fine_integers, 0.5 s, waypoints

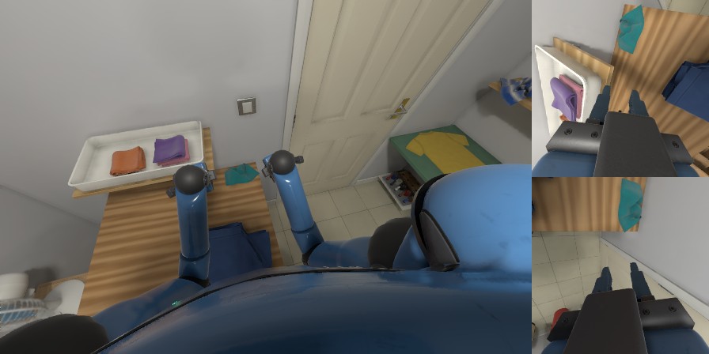R 508 -147 1112, 50 0 -87, 84 26 48, 36. L 506 105 1157, 57 0 -82, -82 -9 -57, 36. Base. Camera 98 -18 1719, 53 -14 -84, -26 -97 0
50766,-14699,111242,16415,21318,4351,3561,50620,10460,115693,-19643,17989,-6171,3593,0,0,0

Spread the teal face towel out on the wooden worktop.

50796,-14637,97928,16410,21314,4349,3561,50606,10495,102417,-19645,17990,-6174,3593,4,29,3
